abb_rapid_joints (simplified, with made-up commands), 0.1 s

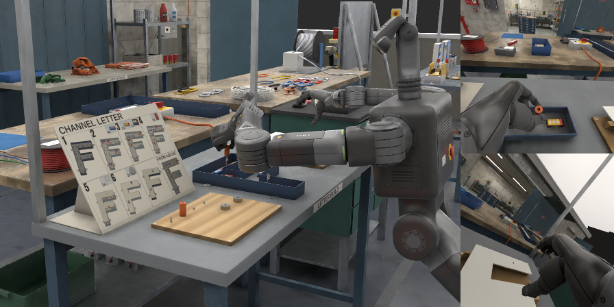R joints 68 88 -56 137 19 -70 80, 490 -396 159, 60 -22 -77, 72 -26 64, 86, tips 15 -4 124, 21 98 125, 4 97 125, -12 98 122, -28 98 106. L joints 89 18 -78 83 46 -58 101, 648 -66 81, 16 -63 -76, -97 -25 0, 5, tips 15 -33 124, 15 -61 125, 7 -44 66, -10 -41 59, -21 -40 54. Torso joints 211. Base. Camera -293 1635 566, 46 -85 -25, -88 -48 1
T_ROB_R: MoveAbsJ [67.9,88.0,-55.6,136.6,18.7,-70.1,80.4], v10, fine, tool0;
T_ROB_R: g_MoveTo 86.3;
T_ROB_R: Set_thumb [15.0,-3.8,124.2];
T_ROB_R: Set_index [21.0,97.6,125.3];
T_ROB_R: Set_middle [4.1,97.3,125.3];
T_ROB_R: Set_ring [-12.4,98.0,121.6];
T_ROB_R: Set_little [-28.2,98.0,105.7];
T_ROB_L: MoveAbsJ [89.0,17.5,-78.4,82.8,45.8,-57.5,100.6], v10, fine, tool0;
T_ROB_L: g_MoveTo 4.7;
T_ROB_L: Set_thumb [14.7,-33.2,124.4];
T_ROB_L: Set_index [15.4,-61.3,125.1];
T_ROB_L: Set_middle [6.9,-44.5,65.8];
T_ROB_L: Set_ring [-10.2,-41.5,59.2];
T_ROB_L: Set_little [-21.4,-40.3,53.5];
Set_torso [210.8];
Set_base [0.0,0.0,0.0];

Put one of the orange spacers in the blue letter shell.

T_ROB_R: g_MoveTo 86.5;
T_ROB_R: Set_thumb [15.2,-4.1,123.9];
T_ROB_R: Set_index [20.9,97.4,124.9];
T_ROB_R: Set_middle [4.1,97.0,125.3];
T_ROB_R: Set_ring [-12.5,98.4,121.7];
T_ROB_R: Set_little [-28.2,97.8,105.7];
T_ROB_L: MoveAbsJ [88.2,17.5,-78.6,82.7,45.0,-57.0,100.9], v50, fine, tool0;
T_ROB_L: g_MoveTo 0.0;
T_ROB_L: Set_thumb [15.5,-38.4,123.2];
T_ROB_L: Set_index [15.7,-56.5,123.8];
T_ROB_L: Set_middle [6.9,-44.6,65.6];
T_ROB_L: Set_ring [-10.3,-41.7,58.6];
T_ROB_L: Set_little [-21.0,-40.6,53.3];
